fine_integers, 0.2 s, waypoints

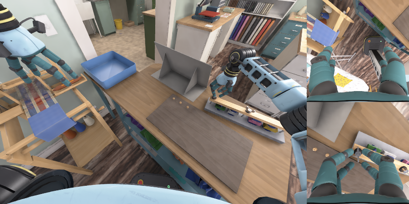R 595 -317 124, 0 -1 -100, -5 -100 1, 18, tips 19 -17 131, 19 17 131, -19 17 131, -19 -17 131. L 362 360 363, 0 0 -100, 0 -100 0, 112, tips 19 66 131, 19 -66 131, -19 -66 131, -19 66 131. Base. Camera 129 9 577, 62 7 -78, 11 -99 0
59467,-31707,12429,31329,-812,57,1770,1879,-1694,13069,1857,1696,13101,-1857,1655,13073,-1857,-1695,13076,36247,35998,36301,31411,7,5,11170,1857,6610,13104,1857,-6609,13104,-1857,-6608,13104,-1857,6614,13101,0,0,0

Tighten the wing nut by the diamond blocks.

59468,-31738,12425,31339,-783,20,1756,1877,-1713,13074,1857,1667,13114,-1857,1748,13125,-1857,-1659,13081,36252,35999,36298,31414,9,19,11170,1857,6610,13104,1857,-6609,13104,-1857,-6608,13104,-1857,6614,13101,8,-2,1
